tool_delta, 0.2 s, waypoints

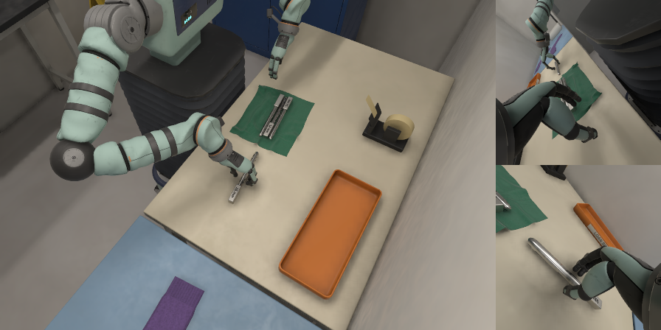R -22 864 493, 0 100 0, 91 0 -42, 30, tips 13 18 105, 18 60 105, 3 61 105. L 87 825 879, 0 100 0, 36 0 93, 56, tips 12 -6 104, 18 -73 105, 3 -74 105. Base. Camera 883, -1 85 52, 100 1 0

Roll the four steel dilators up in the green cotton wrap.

R501501507500500500501t500500500i500500500m500500499 L500500500500500500501t500499500i500500500m500499500 B500500500
